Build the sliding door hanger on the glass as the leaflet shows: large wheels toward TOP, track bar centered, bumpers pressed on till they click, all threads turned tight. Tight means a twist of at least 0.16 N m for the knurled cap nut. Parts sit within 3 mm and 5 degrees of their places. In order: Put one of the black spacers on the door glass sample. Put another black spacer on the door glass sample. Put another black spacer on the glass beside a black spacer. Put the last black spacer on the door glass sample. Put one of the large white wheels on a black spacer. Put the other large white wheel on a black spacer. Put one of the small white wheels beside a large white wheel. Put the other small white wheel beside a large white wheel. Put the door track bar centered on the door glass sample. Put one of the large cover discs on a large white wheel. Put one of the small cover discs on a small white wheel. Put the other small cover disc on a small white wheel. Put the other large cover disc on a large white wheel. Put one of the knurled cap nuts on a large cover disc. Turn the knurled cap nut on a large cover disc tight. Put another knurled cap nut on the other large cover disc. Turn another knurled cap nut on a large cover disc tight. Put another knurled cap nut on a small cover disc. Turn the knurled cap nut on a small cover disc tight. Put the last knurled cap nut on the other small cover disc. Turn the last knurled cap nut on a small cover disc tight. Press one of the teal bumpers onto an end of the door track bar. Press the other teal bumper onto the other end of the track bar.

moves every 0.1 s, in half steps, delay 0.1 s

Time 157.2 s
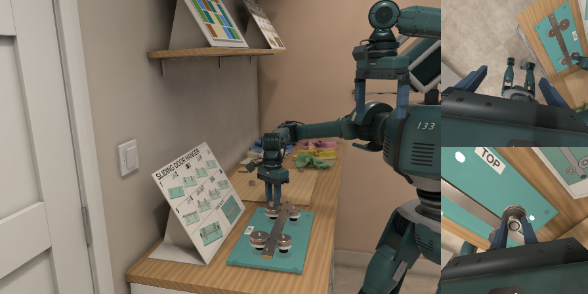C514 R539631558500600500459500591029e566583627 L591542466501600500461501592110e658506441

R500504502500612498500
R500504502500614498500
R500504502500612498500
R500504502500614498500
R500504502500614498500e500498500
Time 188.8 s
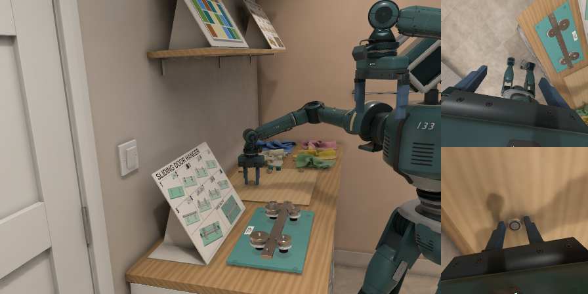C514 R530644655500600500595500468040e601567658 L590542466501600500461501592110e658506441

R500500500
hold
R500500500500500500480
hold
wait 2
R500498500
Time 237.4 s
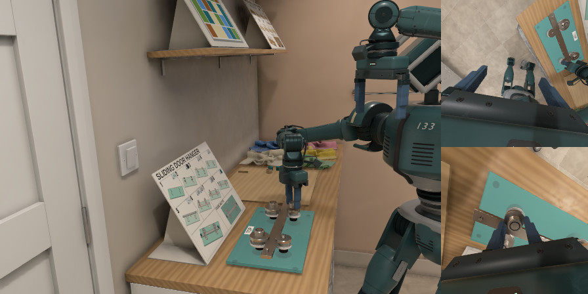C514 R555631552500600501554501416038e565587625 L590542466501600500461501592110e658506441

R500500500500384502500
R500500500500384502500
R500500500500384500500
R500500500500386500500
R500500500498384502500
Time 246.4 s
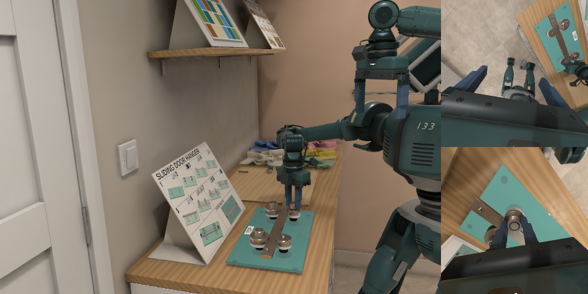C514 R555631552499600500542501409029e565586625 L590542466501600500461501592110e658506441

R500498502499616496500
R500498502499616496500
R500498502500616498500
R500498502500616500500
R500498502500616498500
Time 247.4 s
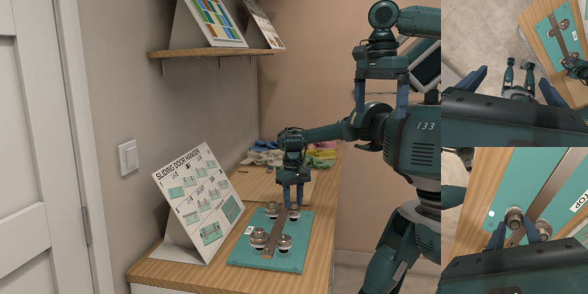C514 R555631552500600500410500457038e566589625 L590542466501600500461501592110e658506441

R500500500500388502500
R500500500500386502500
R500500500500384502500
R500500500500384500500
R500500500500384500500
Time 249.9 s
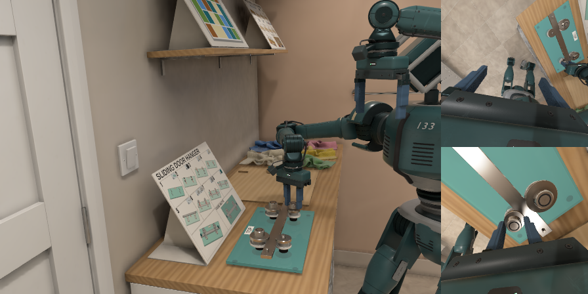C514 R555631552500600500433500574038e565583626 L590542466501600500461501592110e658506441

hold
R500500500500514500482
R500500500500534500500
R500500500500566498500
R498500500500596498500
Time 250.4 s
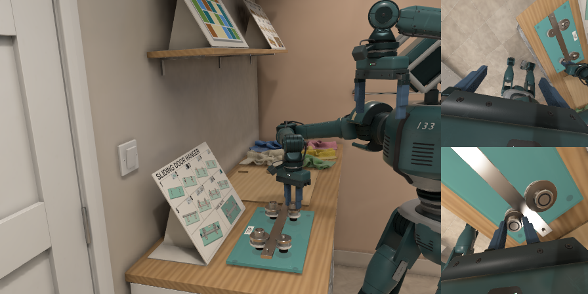C514 R556631552500600500444500583029e565583626 L590542466501600500461501592110e658506441

R498500500500612498500
R498500500500616500500e500498500
R498500502500616498500
R498500502500616498500
R498500502502616498500
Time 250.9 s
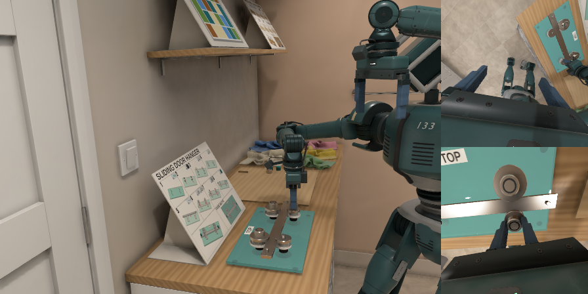C514 R556631552500600500530500595029e565583626 L591542466501600500461501592110e658506441

R498500502502616500500
R498500502502616500500
R498500502502616498500
R498500502502616498500
R498498502502614498500e500500500
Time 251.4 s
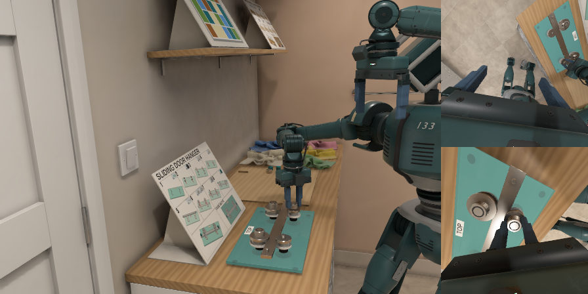C514 R555631552500600500599500511029e565586625 L590542466501600500461501592110e658506441

R500498502502614498500
R500498502500616498500
R500498502500616498500
R500498502500614498500
R500498502500616498500
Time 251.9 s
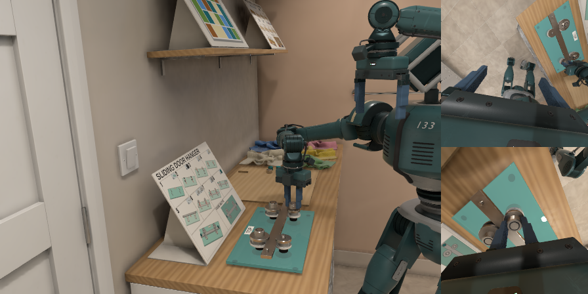C514 R555631552499600500568500427029e565586625 L590542466501600500461501592110e658506441

R500498502500616498500
R500498502500616498500e500500500
R500498502500614498500
R500498502500616498500
R500498502500616498500
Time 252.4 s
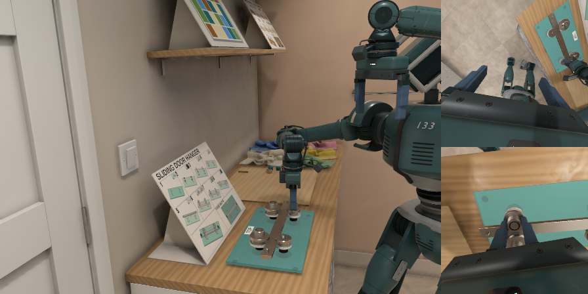C514 R555632552499600500471500404029e566588625 L590542466501600500461501592110e658506441

R500498502500614498500
R500498502500606498510
R500500500500556498509
R500502500500496500500
R500502500500440500500
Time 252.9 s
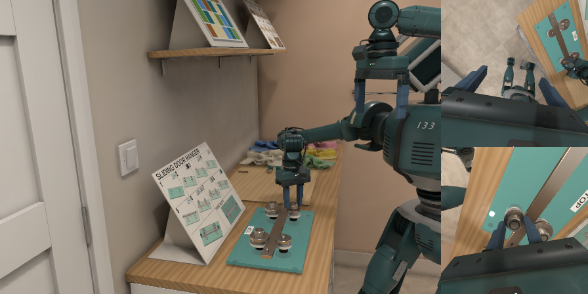C514 R555631552500600500408500461038e566589625 L590542466501600500461501592110e658506441

R500500500500406502500
R500500500500390502500e496486501
R500500500500388502500
R500500500500386500500
R502500500500386500500
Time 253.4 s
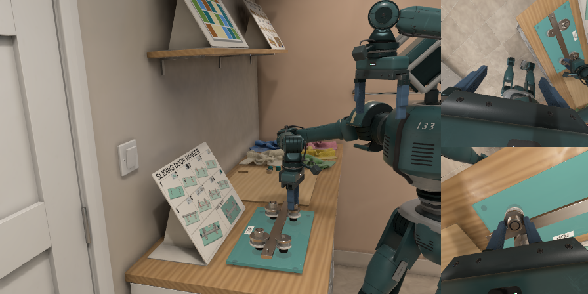C514 R555632552500600500472500404038e566587625 L590542466501600500461501592110e658506441

R500500500500388502500
R500500500498388502500
R500500500500388500500
R500500500500386500500
R500500498500386502500
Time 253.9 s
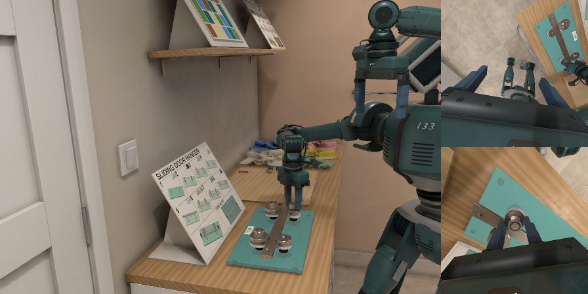C514 R555632552500600500558500419038e565587625 L590542466501600500461501592110e658506441

R500500500498388502500
R500500500498388500500e500490502
R500500500500388500500
R500500500500388502500
R500500500500388502500
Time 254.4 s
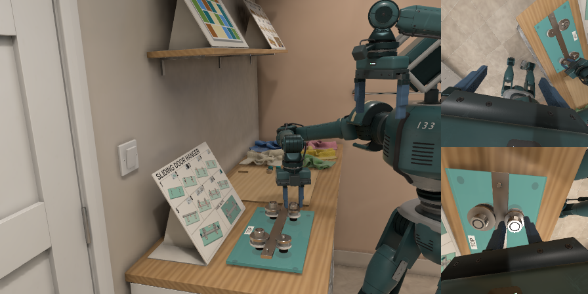C514 R555632552500600500600500508038e565585626 L590542466501600500461501592110e658506441

R500498500500388502500
R500500500500388500500
R500500500500386500500
R500500500500386500500
R500500500500388502500e498490502
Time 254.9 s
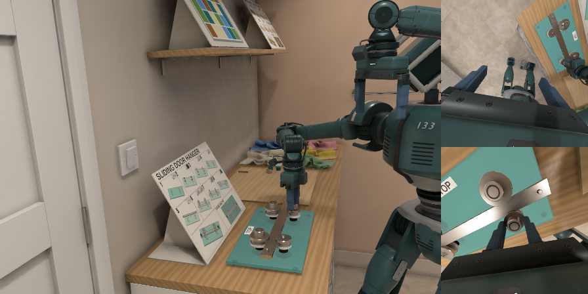C514 R555632552500600500546500589038e565584626 L590542466501600500461501592110e658506441

R500500500500388502500
R500500500500388500500
R500500500500388500500
R500500500498388500500
R500500500500396502482
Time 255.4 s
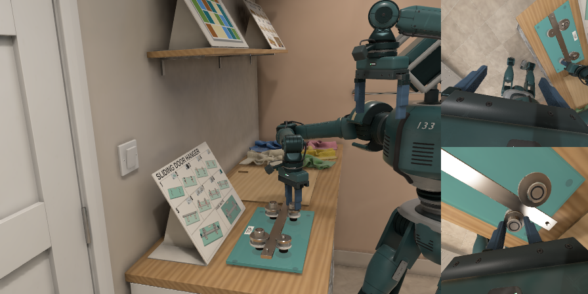C514 R555632552500600500448500586038e565583626 L590542466501600500461501592110e658506441

R500500500500446500500
R500500500500504500500
R500500500500560500500
R500500500500596500500e500500502
R500500500500612498500
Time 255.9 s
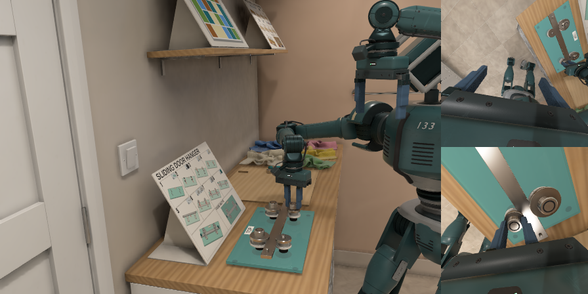C514 R555632552500600500434500575029e565583626 L590542466501600500461501592110e658506441

R500500502500616498500
R500498502500616498500
R500498502500616498500
R500498502500616498500
R498498502500616498500e500498500
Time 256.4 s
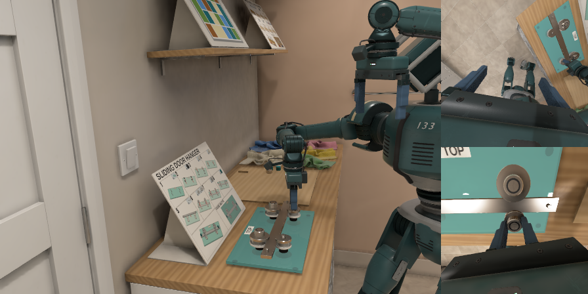C514 R555632552500600500522500598029e565584626 L590542466501600500461501592110e658506441

R498498502500616498500
R498498502500616500500
R500498502502616500500
R500498502502616498500
R500498502500614498500
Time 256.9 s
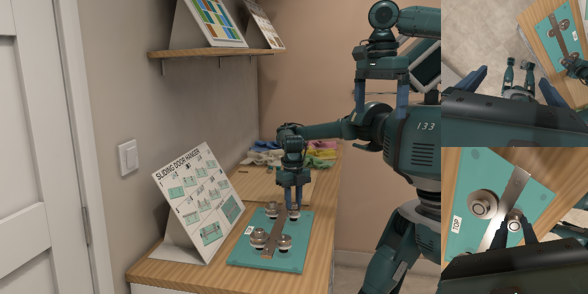C514 R555632552500600500598500519029e565585626 L590542466501600500461501592110e658506441

R500498502500614498500
R500498502502616498500
R500498502502616498500
R500498502500616498500e500496502
R500498502500616498500
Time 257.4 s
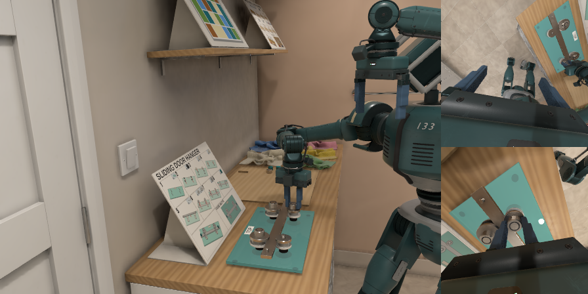C514 R555632552499600501574501433029e565587625 L590542466501600500461501592110e658506441

R500498502500616498500
R500498502500616498500
R500498502500616498500
R500498502500614498500
R500498502500616498500
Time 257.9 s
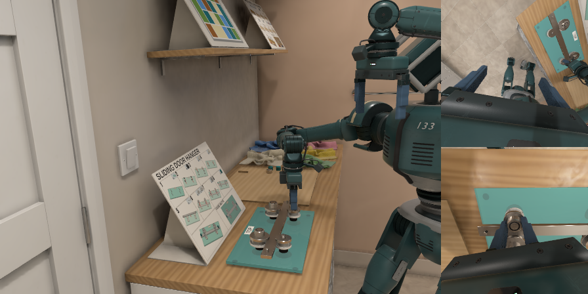C514 R555632552500600501470500405029e566588625 L590542466501600500461501592110e658506441

R500498502500608498500
R500498502500570500500
R500498502500528500500
hold
hold
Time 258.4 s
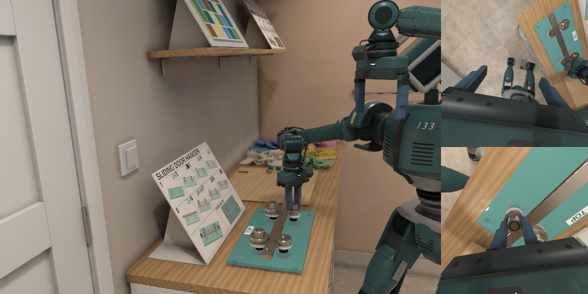C514 R555632552500600500420500440029e566589625 L590542466501600500461501592110e658506441

R500498502500488500510
R500498502500468500509
R500498500500434500500
R500500498500404500500
R500500498500388502500
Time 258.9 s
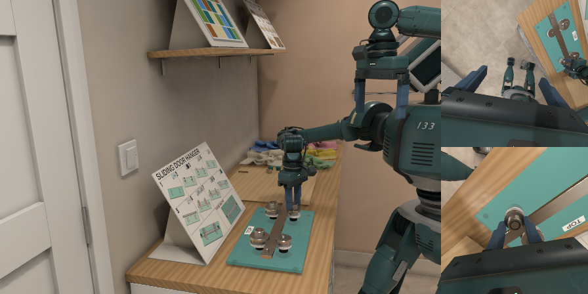C514 R555632552500600500436500423038e566589625 L590542466501600500461501592110e658506441

R500500500498384502500e498486502
R500500500498384502500
R500500502500394500482
R500500500500444500500
R500500500500506500500
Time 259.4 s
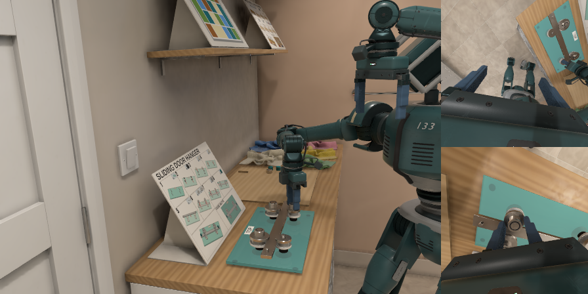C514 R555632552500600500537500407033e565587625 L590542466501600500461501592110e658506441

R500500502500562500500
R500500502500596500500
R498500500502614498500
R498500502502618498500
R498500502502618498500
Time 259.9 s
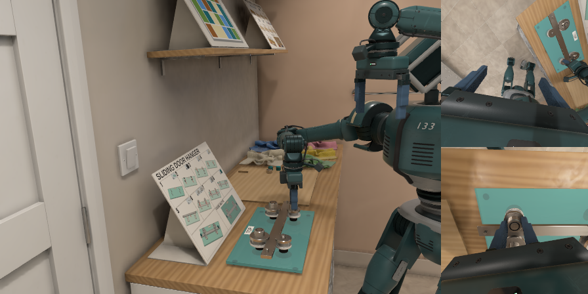C514 R555632552500600500470500405030e566588625 L591542466501600500461501592110e658506441

R500500502500608500500
R500500502500572500500
R500500502500530500500
hold
hold
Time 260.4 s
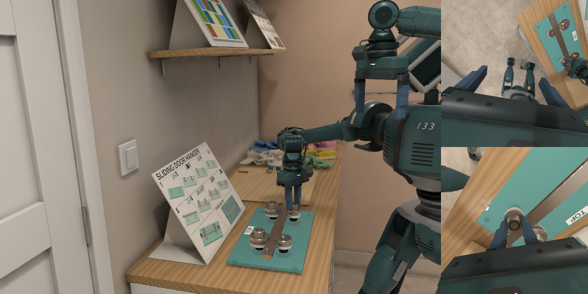C514 R555632552500600500420500440029e566589625 L590542466501600500461501592110e658506441

R500500500500500500511
hold
hold
hold
R500496500
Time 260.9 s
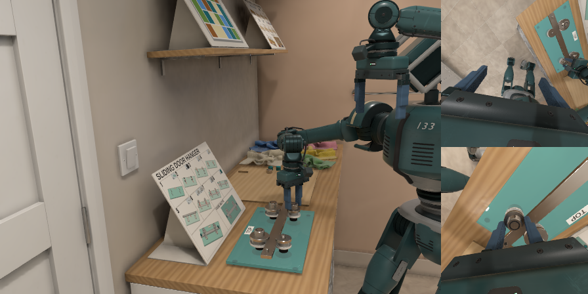C514 R555632552500600500420500441040e566589625 L590542466501600500461501592110e658506441

R500482500
R501466504
R500458518e503476514
R498458539500498500500e513466534
R498474568500492500500e536470562
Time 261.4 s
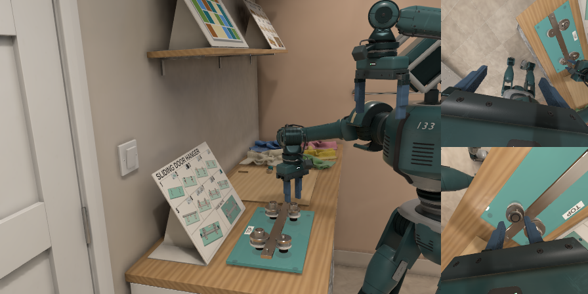C514 R555624556500600500420500440040e567585628 L590542466501600500461501592110e658506441

R499494592500484500500
R499504604500476500500
R498506609502470500500
R496504607502462500500
R496506607500456502500
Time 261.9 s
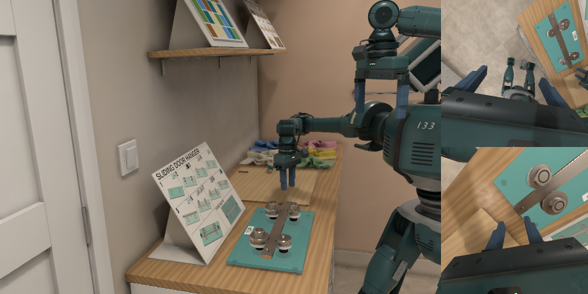C514 R555623580500600500433500426040e582578646 L590542466501600500461501592110e658506441

R496506609500450502500
R496506609500446500500
R496506607500442500500
R496506609500438502500e583460523
R496504609500436502500
